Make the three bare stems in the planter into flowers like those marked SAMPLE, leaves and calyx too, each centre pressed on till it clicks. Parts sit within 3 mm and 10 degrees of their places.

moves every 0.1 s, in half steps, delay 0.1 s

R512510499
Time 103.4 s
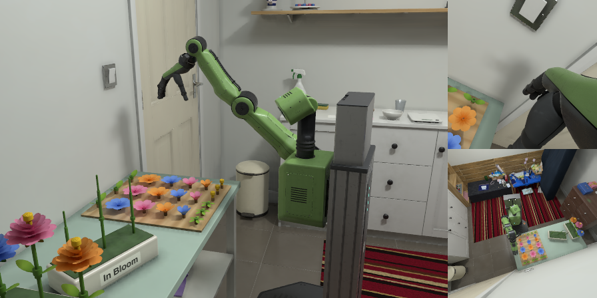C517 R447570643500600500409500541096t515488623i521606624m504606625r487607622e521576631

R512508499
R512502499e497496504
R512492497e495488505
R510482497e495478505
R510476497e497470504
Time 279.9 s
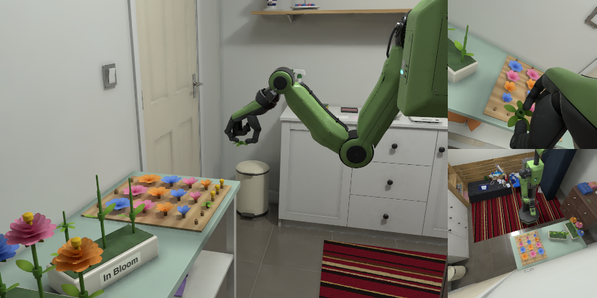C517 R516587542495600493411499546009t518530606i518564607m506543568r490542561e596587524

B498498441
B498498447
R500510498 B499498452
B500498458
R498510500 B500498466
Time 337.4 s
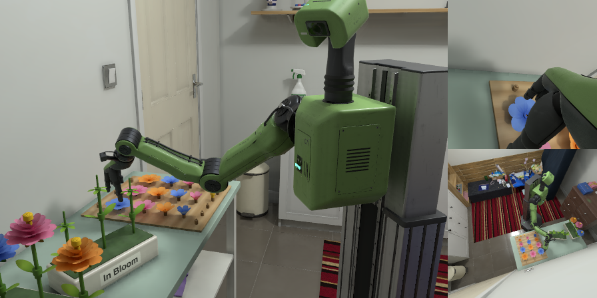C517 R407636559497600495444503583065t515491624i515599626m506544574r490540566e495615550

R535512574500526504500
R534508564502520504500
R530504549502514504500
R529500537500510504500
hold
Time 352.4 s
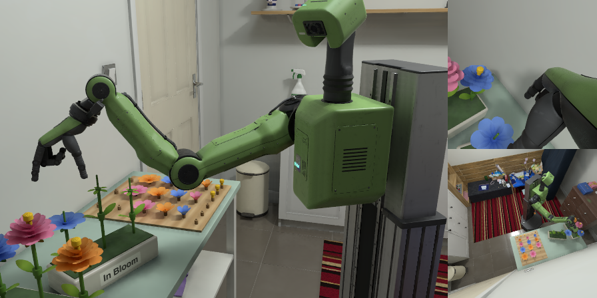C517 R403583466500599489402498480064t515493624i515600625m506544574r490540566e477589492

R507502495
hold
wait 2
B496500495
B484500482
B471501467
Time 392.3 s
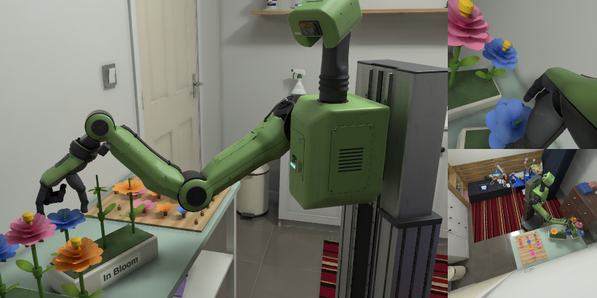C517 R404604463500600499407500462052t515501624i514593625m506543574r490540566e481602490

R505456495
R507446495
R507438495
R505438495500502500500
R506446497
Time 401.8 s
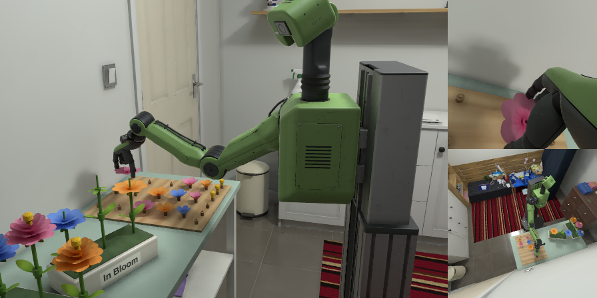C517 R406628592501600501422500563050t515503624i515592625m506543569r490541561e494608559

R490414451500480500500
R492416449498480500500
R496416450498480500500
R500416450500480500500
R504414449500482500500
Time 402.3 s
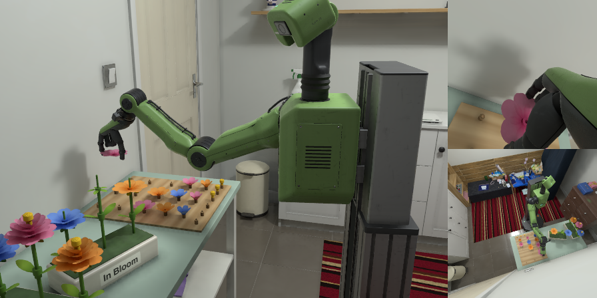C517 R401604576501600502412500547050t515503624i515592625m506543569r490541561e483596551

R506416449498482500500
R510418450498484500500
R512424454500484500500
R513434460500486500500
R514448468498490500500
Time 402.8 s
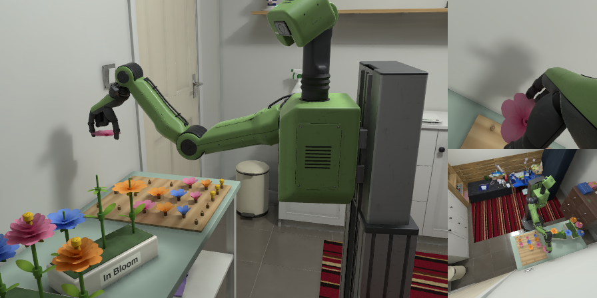C517 R401583562501600502406500533050t515503624i515592625m506543569r490541561e477585545

R513464478498492500500
R510476487
R507488495
hold
R506502503
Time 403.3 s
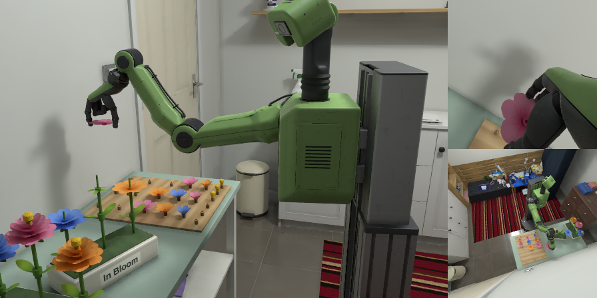C517 R402575557500600501404500529050t515503624i515592625m506543569r490541561e476581543

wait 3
R507502505
R507502509
R507504511502500500500
hold
hold
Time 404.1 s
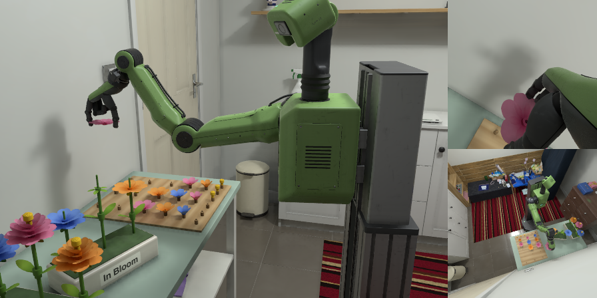C517 R402576558501600502404500529050t515503624i515592625m506543569r490541561e476581544

hold
B500500498
B500500491
B500500478
R507500507 B500500463
B500500450
R509500507 B500500439
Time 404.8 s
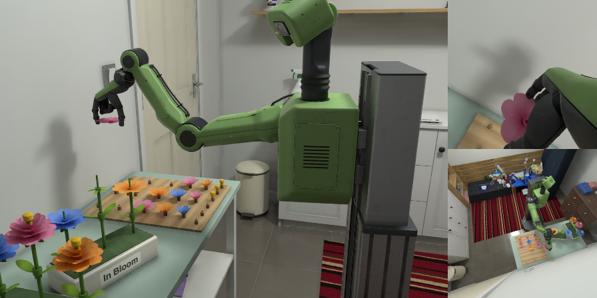C517 R409575570501600502407500536050t515503624i515592625m506543569r490541561e483581552

B500500431
B501500425
R508502503 B501500421
B501500419
B500500420
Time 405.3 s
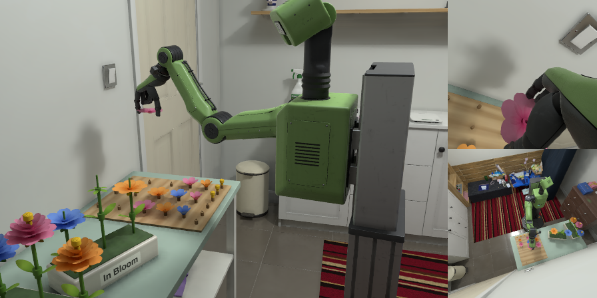C517 R434575604501600502417500556050t515503624i515592625m506543569r490541561e500581569

B499500426
B499500432
B501500439
B501500449
R506502501 B501500461
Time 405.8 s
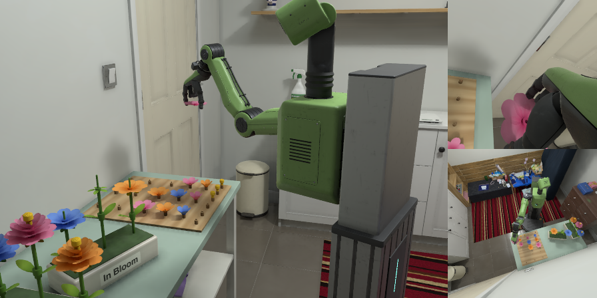C517 R474575636502600501436500577050t515503624i515592625m506543569r490541561e529581584

R506502499 B501500474
B500500487
R504502498 B495500497
B484500501
B471500502
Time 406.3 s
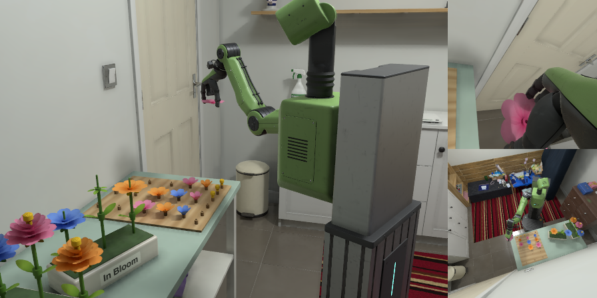C517 R485576641502600501441500581050t515503624i515592625m506543569r490541561e536581584

B458500504
B447499505
B440499504
B433499502
B430500500
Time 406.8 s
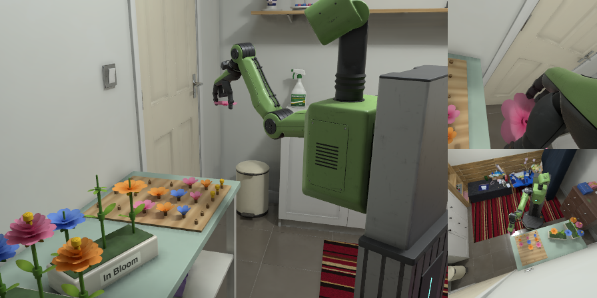C517 R499574624502600502440500580050t515503624i515592625m506543569r490541561e549581571

R523516525498500502500 B432500500
B437500501
B443499502
B450499501
B461500498
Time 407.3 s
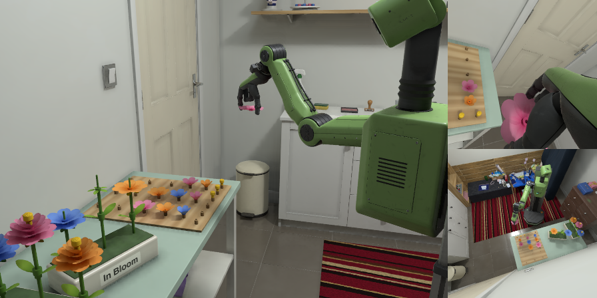C517 R528574600500600502440499580050t515503624i515592625m506543569r490541561e577581544

B475500498
B489500500
B497500504
B501500510
B501500520
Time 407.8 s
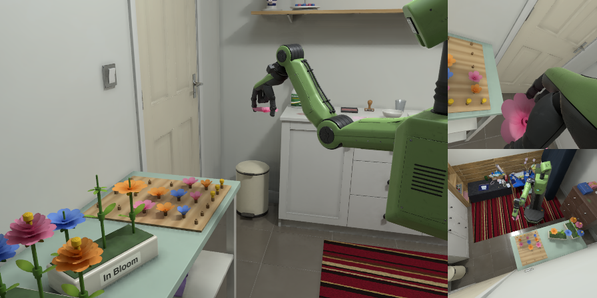C517 R532574594501600501440499580050t515503624i515592625m506543569r490541561e581580539

R493510495 B500500531
R498508496 B500500541
B500500550
R498510500 B500500558
B500500565
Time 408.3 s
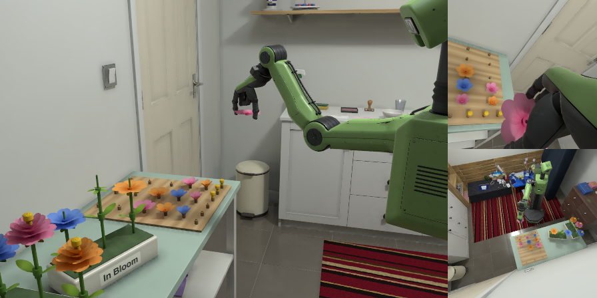C517 R510574581501600501429500571050t515503624i515592625m506543569r490541561e564580532

B500500571
R500508498 B500500577
R500510498500500500500 B500500581
B500500584
B500500586
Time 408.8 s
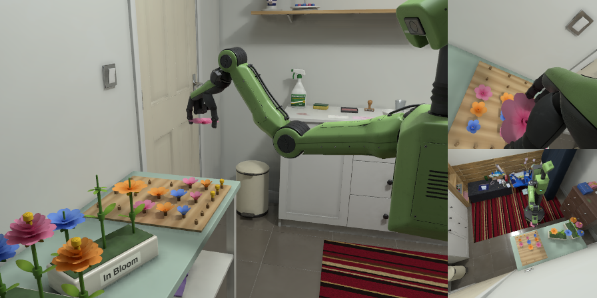C517 R474574547500600501413500549050t515503624i515592625m506543569r490541561e539580514

B500500586
B500500585
B499500585
B499500582
B500500577
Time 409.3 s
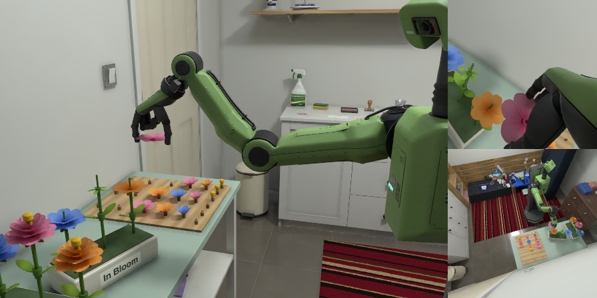C517 R448575504500600501403500524050t515503624i515592625m506543569r490541561e521580493

B500500571
B500500565
B500500558
B500500550
R500508502 B500500541
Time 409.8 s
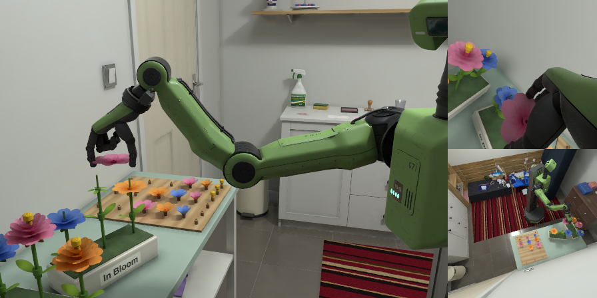C517 R435575460500600501400500499050t515503624i515592625m506543569r490541561e509580467

B500500532
B500500522
B500500512
R500510502
hold
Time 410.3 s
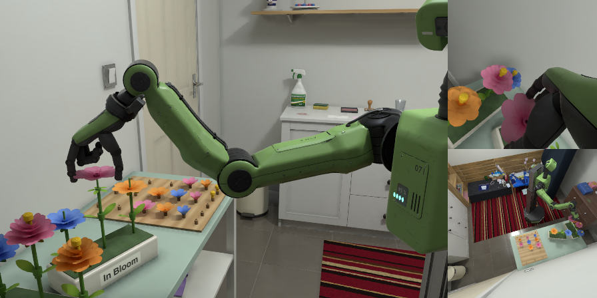C517 R433574441500600502401500489050t515503624i515592625m506543569r490541561e506580456

hold
hold
hold
R499502512500502500500
R499502526502504500500
R495506543502508502500
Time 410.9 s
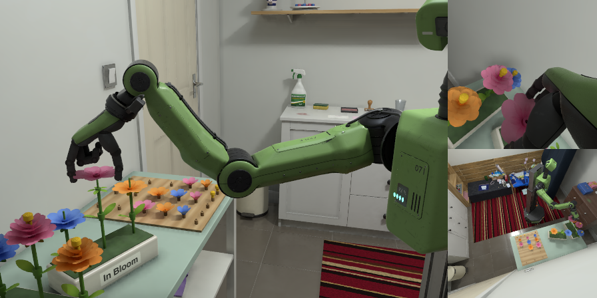C517 R433574442500600502401500489050t515503624i515592625m506543569r490541561e506580456

R493512553502510502500
R489512570504512500500
R488510582506514499500
R490510594506516499500
R492510600504518500500
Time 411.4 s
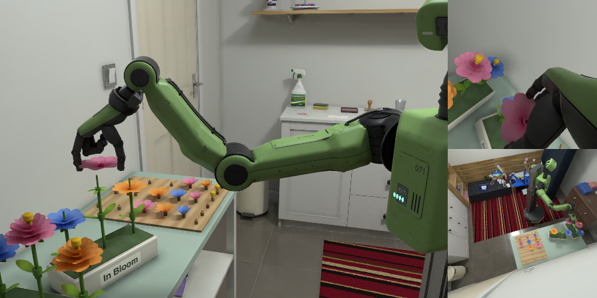C517 R431574460500600505400500500050t515503624i515592625m506543569r490541561e505579467

R494508601504520500500
R496508601502522500500
R500508601500524500500
R506508594500522500500
R508508582502520502500
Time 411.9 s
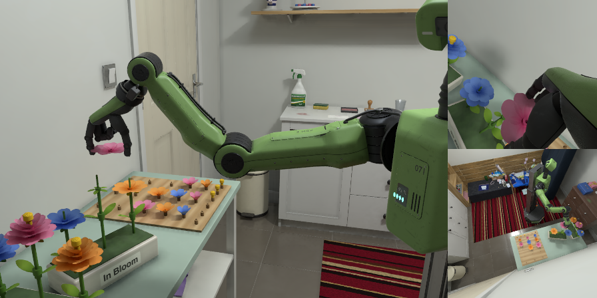C517 R430573485502600506402500519050t515503624i515592625m506543569r490541561e505576481

R508508565502516502500
R506510548500512500500
R504510532500508500500
R504510516
hold
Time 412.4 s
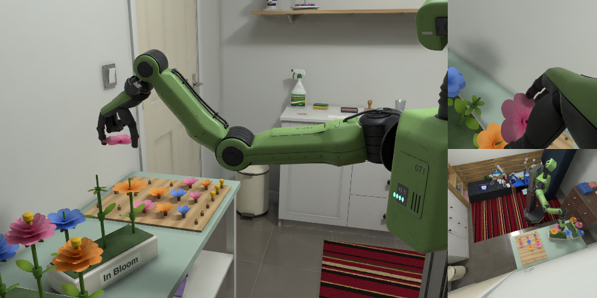C517 R431573499502600507405500530050t515503624i515592625m506543569r490541561e507576487

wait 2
R500510500
hold
R498512496500498500500
R491514489500496500500
R481518476498494500500
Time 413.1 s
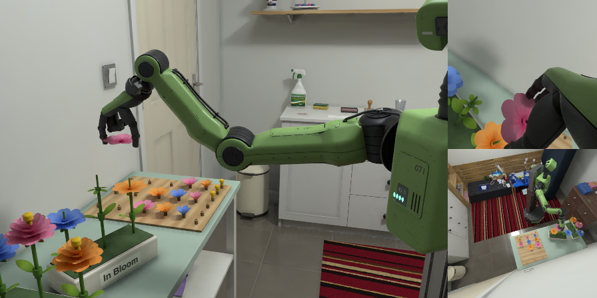C517 R431573499502600507404499530050t515503624i515592625m506543569r490541561e507576487

R473524461498490500500
R465530448498488500500
R460534436498484500500
R462538436498486500500
R473544449500490500500
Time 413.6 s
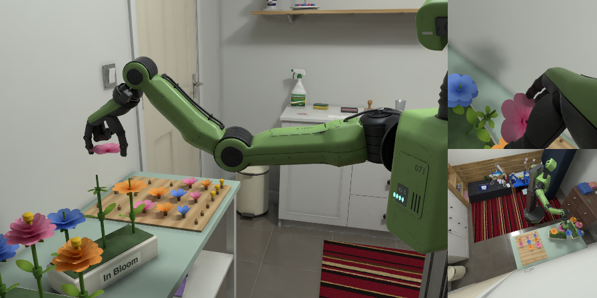C517 R423578487501600505402500519050t515503624i515592625m506543569r490541561e505574478

R484544470
R492540487
R498530496
hold
R500512498
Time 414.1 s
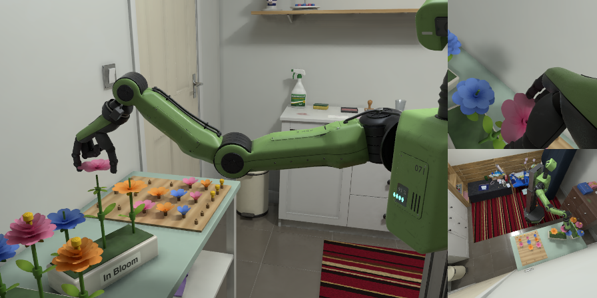C517 R420585481501600505401500516050t515503624i515592625m506543569r490541561e505577477

hold
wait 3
R500512498
R498514496
R497516494
R498514496500500500500
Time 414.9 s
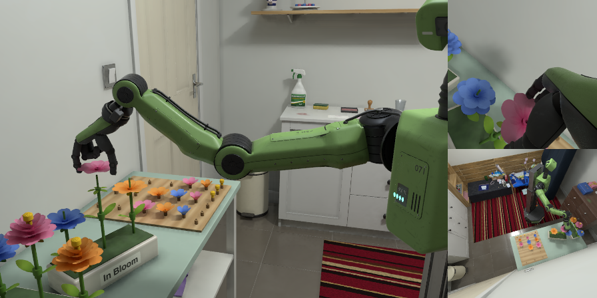C517 R420586481501600505401500516050t515503624i515592625m506543569r490541561e505577476

hold
hold
hold
R498514500
R498520500500502500500
R498522502
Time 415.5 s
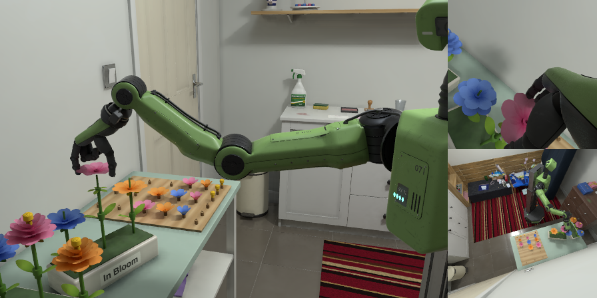C517 R419587480501600505401500516050t515503624i515592625m506543569r490541561e505578476

R498518502
R498516502
R498516500
R500516500
hold
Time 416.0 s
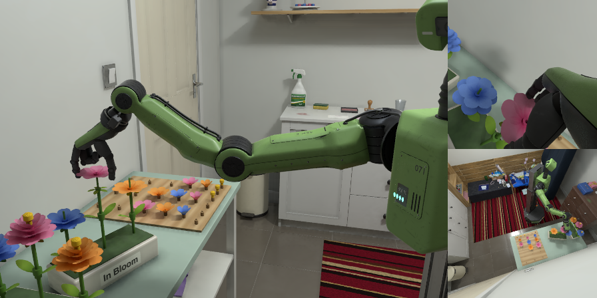C517 R419589481501600505401500517050t515503624i515592625m506543569r490541561e505579476

hold
R500510500
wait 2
R500520500500502500500t500505501
R502530498m500500499
R502536500500504500500i500496501
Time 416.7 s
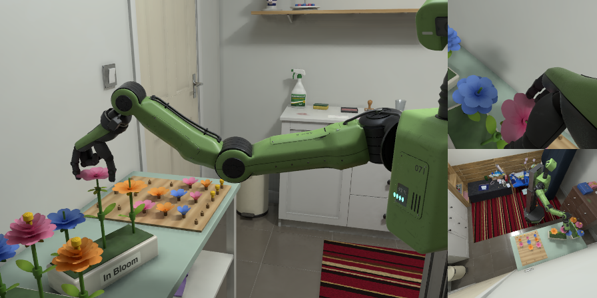C517 R419591481501600505402500518049t515503625i515592625m506543568r490541561e506581476

R500536500t500506500i500495501r500501499
R500536500500504500500m500501499
R500534498t500504500i500496500
R500524498500502500500t500501500i500499500m500499500r500499500
Rt500499500i500501500m500499501r500499501
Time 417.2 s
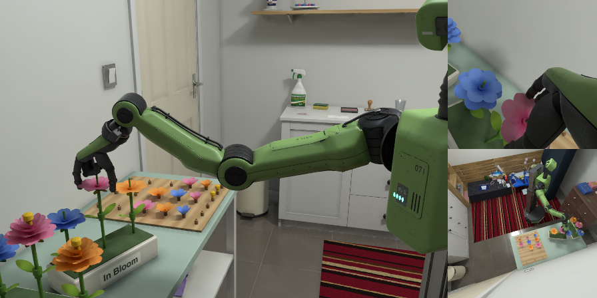C517 R419597481501600505402500520050t515504625i515592625m506544566r490542560e507584477

Rt500497500i500502500
R500514500t500496500i500503500
Rt500495500i500504500
Rt500494500i500505500m500500503r500500502
Rt500495500r500499504
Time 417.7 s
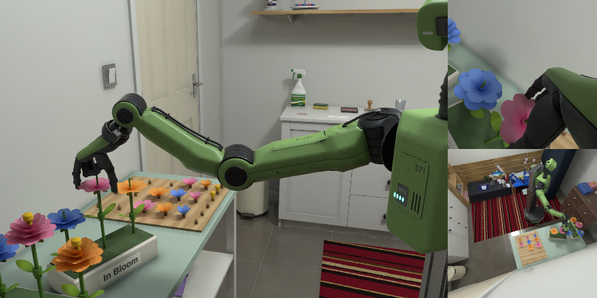C517 R419597481501600505402500520059t515497624i515598625m506543567r490541561e507584477

Ri500502500m500500504
Rt500498500m500500505r500500503
R498514500m500500506
R498508500m500501507
R498500500500498498500m500501508
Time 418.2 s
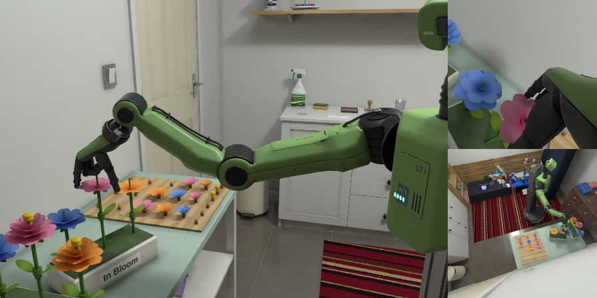C517 R419596481500600505402500520063t515493624i515600625m506543571r490540565e507585477

R498490500m500502508
R498480500500498500500
R500468498500496500500m500500499
R502462500500494500500m500499495
R504450498500494500500
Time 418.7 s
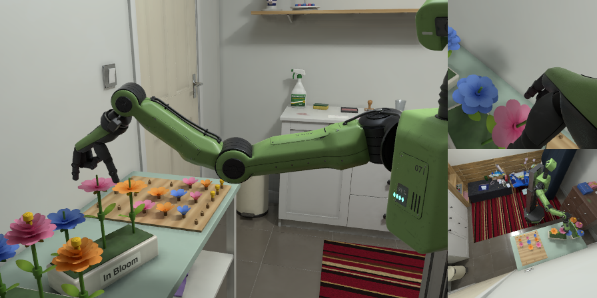C517 R419589481501600504402500517064t515493624i515600625m506544578r490541566e506580476

R506446497500494500500
R516458498
R528480497500502500500
R530496498
R524500499500504500500
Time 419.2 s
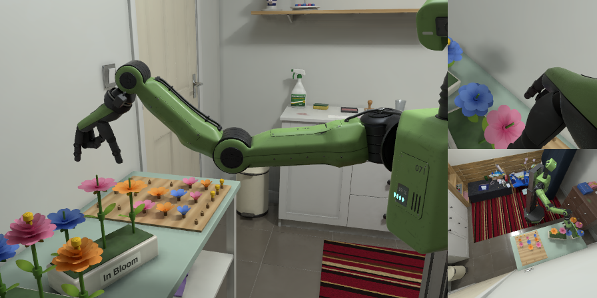C517 R423577480501600505401500516064t515493624i515600625m506543574r490541566e505575476

R518502500
R514504498
hold
R502510502
hold
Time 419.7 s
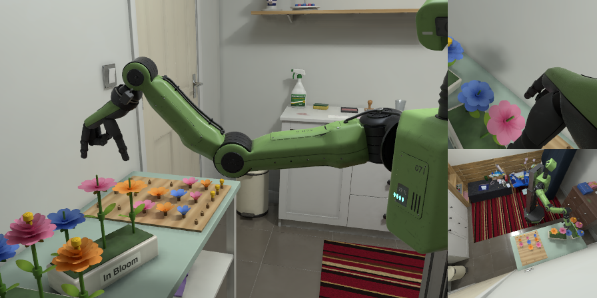C517 R426576480501600505401500517064t515493624i515600625m506543574r490541566e505576477

hold
hold
B506500493
B515500481
R498512500 B527499465
R496514502 B537498451
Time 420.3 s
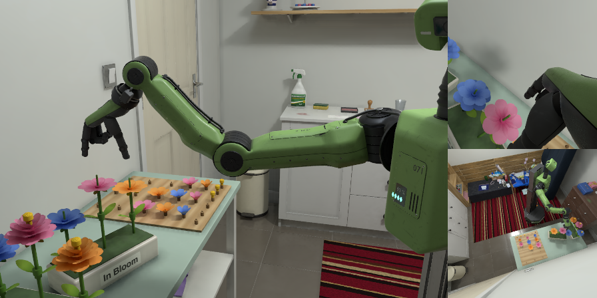C517 R425575485501600505402500520064t515493624i515600625m506543574r490541566e502576481

R497512504500502500500 B546498440
B552497432
B556496425
R502510502 B559496421
B560496423
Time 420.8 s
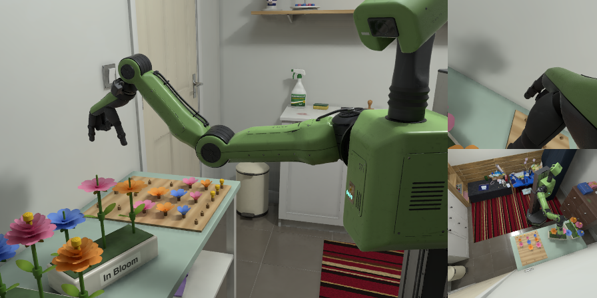C517 R417578526502600504410500543064t515493624i515600625m506543574r490541566e492578503

B558496426
R515474472502500502500 B552496431
B545497441
B537498453
R513516527 B528498466
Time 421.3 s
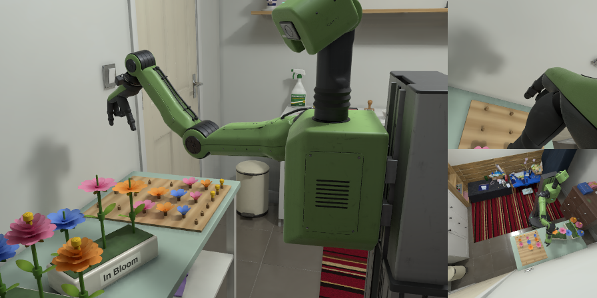C517 R418575560503600505422499562064t515493624i515600625m506543574r490541566e487577523

B516499479
R521498489
R522496485502498502500
hold
hold
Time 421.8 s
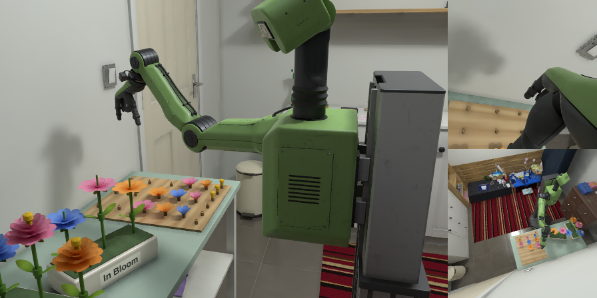C517 R419575573503600504426500567064t515493624i515600625m506543574r490541566e486577529

hold
hold
hold
hold
hold
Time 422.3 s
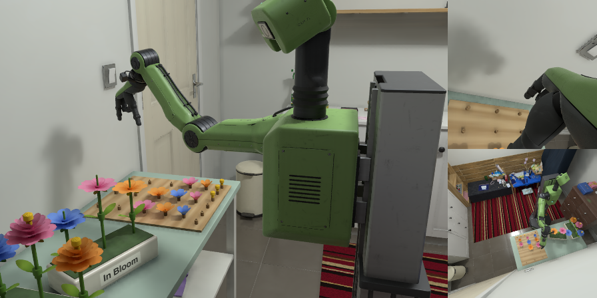C517 R419576574503600504426500567064t515493624i515600625m506543574r490541566e486577530

hold
R517520504498502502500t500502500i500497500 B500500500
R515536508498506502500t500503501i500496501
R518552516496510502500t500506501i500494501m500500497r500500498
R523560521496516502500t500501500i500499500m500500499r500500501
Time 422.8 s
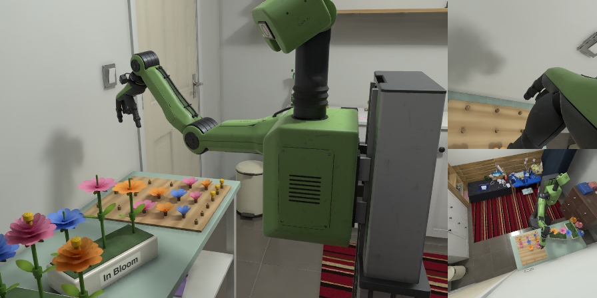C517 R419580575503600503428500569060t515495625i515597626m506543574r490541566e487580530

R530572527495520505500t500504500i500496500m500500499r500500499
R534584530495524505500t500502500m500500497r500500497
R538594534495528505500t500499500i500501500m500500501r500500501
R543598535495528505500t500503500i500497500m499500500r500499500
R549598534497530506500t500498499i500503499m500500503r500500503
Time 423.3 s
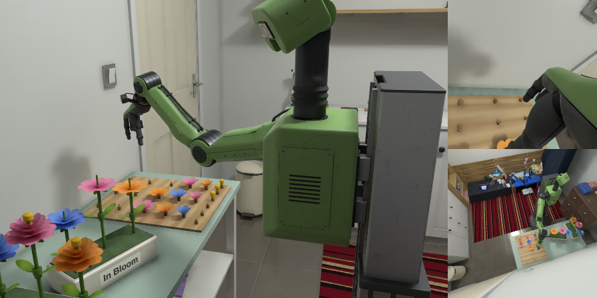C517 R422599582500600498444502583056t515498625i515594626m506543572r490540564e494592532

R552598532497530506500
R558596531497530506500
R560592531499528506500
R562586531499526506500
R562578527499524506500
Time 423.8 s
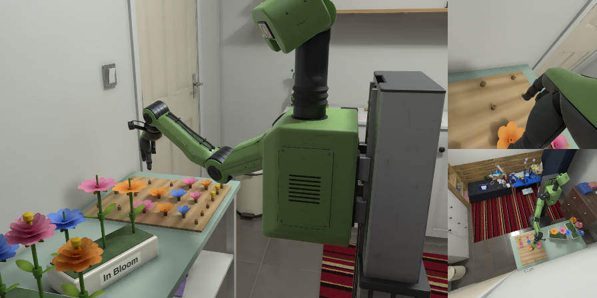C517 R431623589495600497467501594058t515497624i515596625m506543574r490540566e505606534

R557564523500520504500
R553550518500516504500
R546534512500510504500
R539522509500508502500
R531510506
